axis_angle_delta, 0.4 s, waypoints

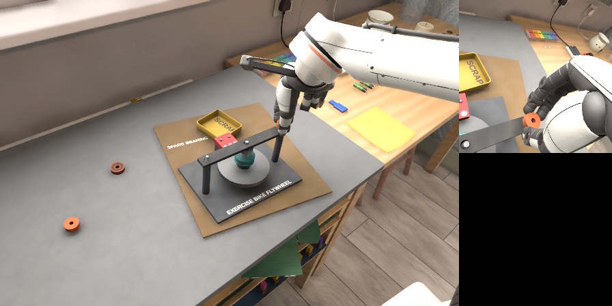R 573 42 141, 1 1 -100, 75 -66 0, 19, tips 21 48 176, 35 87 178, 9 90 177, -14 58 82, -30 59 74. Base. Camera 125 488 641, 59 -40 -70, -50 -86 7

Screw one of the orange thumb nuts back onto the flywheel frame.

position: 0.2 0.0 0.0; rotation: 0.00 0.03 -1.00 32.1; gripper: 0.4; thumb: 0.4 3.1 -1.2; index: -0.3 -1.7 -0.6; middle: -0.1 -1.5 -0.6; ring: 0.0 0.2 -0.3; little: 0.0 0.1 -0.2
base: 0.0 0.0 0.0
